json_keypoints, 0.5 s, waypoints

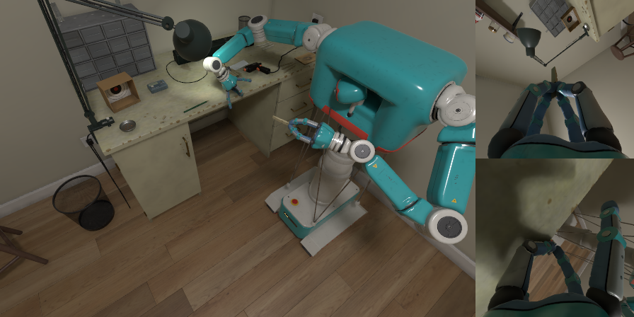R 255 -502 760, -53 31 -79, -1 93 37, 0, tips 0 -6 120, 84 0 118, 0 4 122, -86 0 117. L 401 -14 994, 48 -87 7, -4 -10 -99, 3, tips 0 8 123, 5 0 122, 0 -9 123, -5 0 123. Camera 881 372 1540, -37 -52 -77, -82 57 1
{"right": {"points": [319.2, -538.8, 854.5, 255.2, -510.9, 756.3, 255.1, -492.3, 763.8], "thumb": [0.0, -6.2, 120.2], "index": [84.2, 0.0, 117.7], "middle": [0.0, 3.9, 122.0], "ring": [-85.6, 0.0, 116.6]}, "left": {"points": [342.7, 90.7, 985.8, 400.2, -15.2, 982.4, 401.0, -12.9, 1005.8], "thumb": [0.0, 8.0, 122.5], "index": [5.4, 0.0, 122.3], "middle": [0.0, -8.8, 123.0], "ring": [-5.3, 0.0, 123.0]}}

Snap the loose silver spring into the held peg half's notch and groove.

{"right": {"points": [320.3, -544.1, 854.3, 256.3, -516.2, 756.2, 255.7, -497.8, 763.9], "thumb": [0.0, -9.1, 121.3], "index": [78.1, 0.0, 120.2], "middle": [0.0, 1.9, 121.1], "ring": [-78.6, 0.0, 120.1]}, "left": {"points": [342.9, 90.4, 985.7, 400.5, -15.4, 984.1, 401.2, -13.4, 1004.0], "thumb": [1.0, -15.8, 104.2], "index": [-24.5, -1.0, 95.5], "middle": [3.0, 27.3, 90.0], "ring": [29.7, -1.0, 87.1]}}
